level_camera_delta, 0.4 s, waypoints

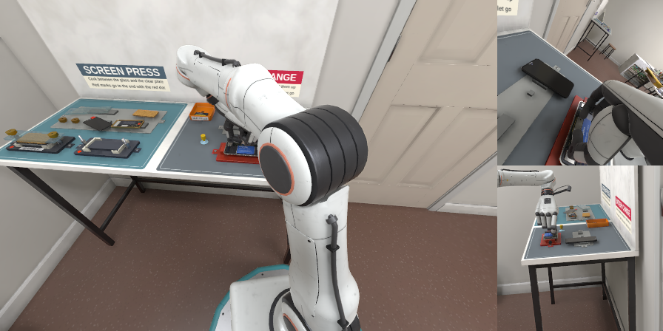R -7 425 529, -1 100 0, 99 1 -13, 15, tips 24 41 155, 25 91 156, 9 64 89, -14 60 79, -31 60 72. Camera 454, 0 71 71, 100 0 0

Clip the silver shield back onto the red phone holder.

R500509500500500500485t501513495i502487495m500500500r500500500l501500500
